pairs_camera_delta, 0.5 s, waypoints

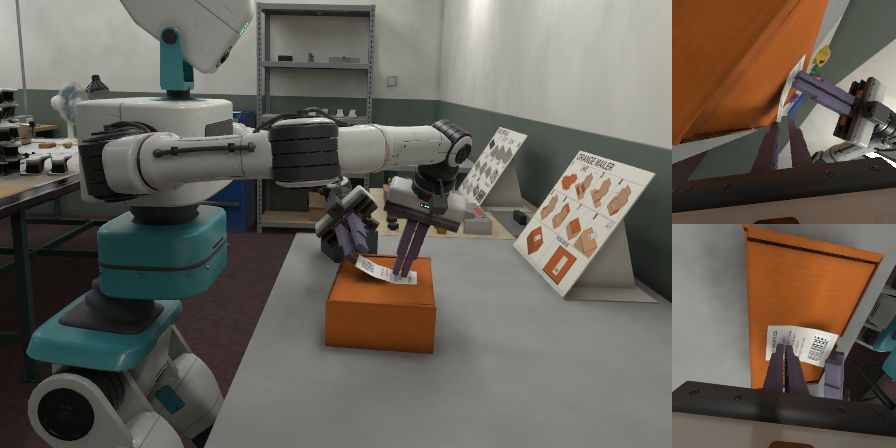R 119 79 1125, -22 80 56, -95 -30 5, 4. L 37 49 1131, 12 45 -88, 72 -65 -24, 16. Base. Camera 421, 2 -97 -22

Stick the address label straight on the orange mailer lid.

R: position x=-34 y=-7 z=+1 rotation rx=-0.2 ry=+0.0 rz=+0.1 grip=+3 | L: position x=+2 y=-66 z=+77 rotation rx=+0.0 ry=+0.0 rz=+0.1 grip=+29 | base forward=+0 left=+0 turn_left=+0.0
